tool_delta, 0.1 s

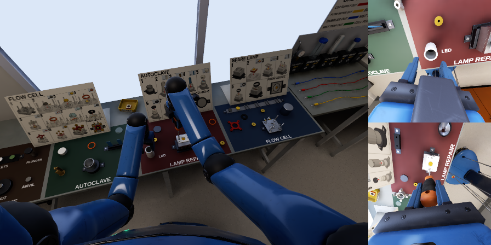R -30 671 468, 0 100 0, 57 0 -82, 31. L -187 797 406, -1 100 0, 99 1 -10, 56. Base. Camera 910, 0 82 57, 100 0 0

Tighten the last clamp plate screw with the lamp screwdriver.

R501498503500500558469 L501500501500500500500 B500500500
